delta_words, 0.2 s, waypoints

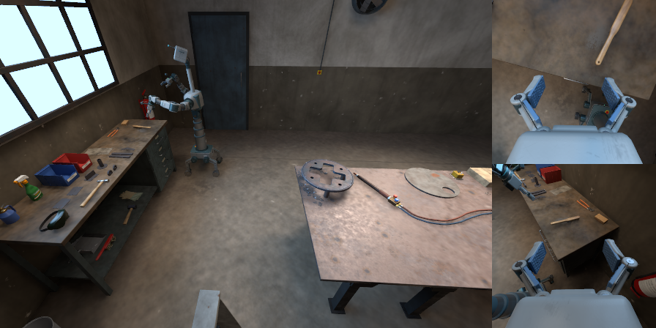R -1107 785 2822, -54 38 -75, -83 -6 56, 96. L -1151 965 2264, -46 88 -8, -17 0 98, 96. Base. Camera 1333, 0 60 80, 100 0 0

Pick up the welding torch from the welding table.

R right 1 up 1 away 1 tipaway 0 L right 1 up 1 away 1 tipaway 0 B491507505
